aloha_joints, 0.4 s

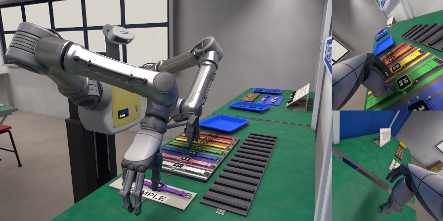R joints 116 84 -124 95 -99 88 -63, 554 -513 109, 0 0 -100, 0 -100 0, 77, tips 11 4 134, 26 98 136, 7 98 136, -11 43 71. L joints 114 21 -111 103 -69 97 0, 429 60 27, 0 17 -99, -1 -99 -17, 29, tips 15 -29 134, 26 -73 135, 7 -73 135, -11 -44 71. Torso joints 571. Base. Camera 850 -956 444, -47 85 -24, 88 48 -1
[1.993, 0.359, -1.939, 1.790, -1.209, 1.689, 0.000, 0.28, 0.015, -0.029, 0.134, 0.026, -0.073, 0.135, 0.007, -0.073, 0.135, -0.011, -0.044, 0.071, 2.029, 1.458, -2.170, 1.666, -1.720, 1.536, -1.093, 0.75, 0.011, 0.004, 0.134, 0.026, 0.098, 0.136, 0.007, 0.098, 0.136, -0.011, 0.043, 0.071, 0.571, 0.000, 0.000, 0.000]

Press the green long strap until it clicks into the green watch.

[1.990, 0.360, -1.942, 1.775, -1.214, 1.693, -0.014, 0.28, 0.015, -0.028, 0.134, 0.026, -0.073, 0.135, 0.007, -0.073, 0.135, -0.011, -0.044, 0.071, 2.028, 1.458, -2.170, 1.665, -1.720, 1.536, -1.094, 0.75, 0.012, 0.005, 0.134, 0.026, 0.098, 0.136, 0.007, 0.098, 0.136, -0.011, 0.044, 0.071, 0.571, 0.000, 0.000, 0.000]
